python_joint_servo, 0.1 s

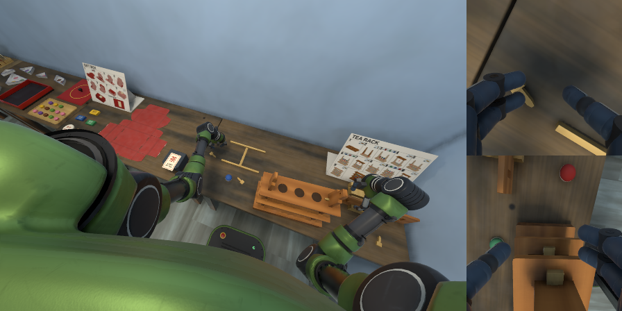R joints 31 4 121 19 -93 141, 455 -424 1040, -5 -14 -99, -98 -20 8, 66, tips 0 -42 145, 12 40 146, -12 41 146. L joints 15 20 65 33 -71 88, 627 324 839, 14 18 -97, 41 -91 -11, 35, tips 0 26 145, 12 -26 146, -12 -26 146. Torso joints 730. Base. Camera 98 22 1720, 48 17 -86, 33 -94 0
right.servo_j([0.537, 0.069, 2.117, 0.332, -1.631, 2.467])
right.gripper.move(0.066)
right.move_thumb(0.000, -0.042, 0.145)
right.move_index(0.012, 0.040, 0.146)
right.move_middle(-0.012, 0.041, 0.146)
left.servo_j([0.255, 0.343, 1.143, 0.583, -1.245, 1.530])
left.gripper.move(0.035)
left.move_thumb(0.000, 0.026, 0.145)
left.move_index(0.012, -0.026, 0.146)
left.move_middle(-0.012, -0.026, 0.146)
torso.move(0.730)
base.move(0.000, 0.000, 0.000)

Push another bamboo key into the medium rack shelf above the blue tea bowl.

right.servo_j([0.537, 0.069, 2.116, 0.331, -1.630, 2.468])
right.move_index(0.012, 0.041, 0.146)
right.move_middle(-0.012, 0.042, 0.146)
left.servo_j([0.345, 0.358, 1.105, 0.631, -1.222, 1.744])
left.gripper.move(0.036)
left.move_thumb(0.000, 0.027, 0.146)
left.move_index(0.012, -0.025, 0.146)
left.move_middle(-0.012, -0.026, 0.147)
